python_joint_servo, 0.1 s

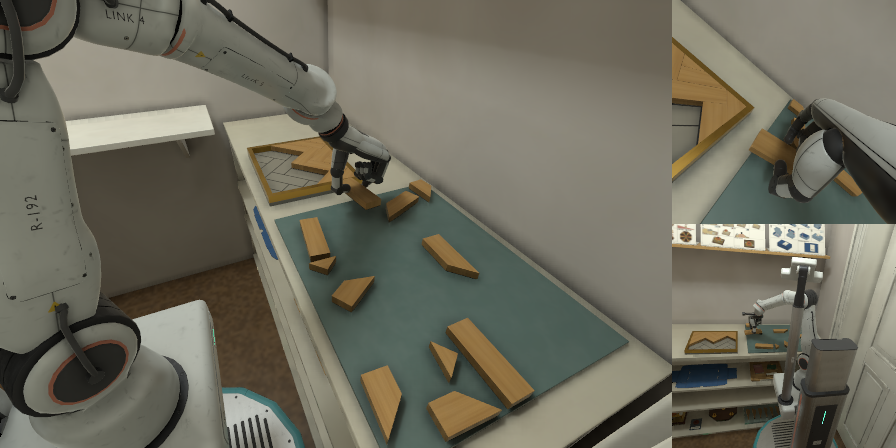R joints -33 10 110 -39 34 39, 591 297 908, 0 0 -100, 99 13 0, 21, tips 24 37 155, 24 96 157, 9 63 91, -15 60 82, -31 59 74. Torso joints 404. Base. Camera 272 -312 1326, 31 73 -61, 92 -39 0
arm.servo_j([-0.569, 0.169, 1.914, -0.689, 0.602, 0.684])
arm.gripper.move(0.021)
arm.move_thumb(0.024, 0.037, 0.155)
arm.move_index(0.024, 0.096, 0.157)
arm.move_middle(0.009, 0.063, 0.091)
arm.move_ring(-0.015, 0.060, 0.082)
arm.move_little(-0.031, 0.059, 0.074)
torso.move(0.404)
base.move(0.000, 0.000, 0.000)

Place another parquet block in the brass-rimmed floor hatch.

arm.servo_j([-0.628, 0.221, 1.841, -0.532, 0.562, 0.481])
arm.gripper.move(0.005)
arm.move_thumb(0.025, 0.051, 0.150)
arm.move_index(0.026, 0.082, 0.151)
arm.move_ring(-0.015, 0.061, 0.080)
arm.move_little(-0.030, 0.059, 0.073)
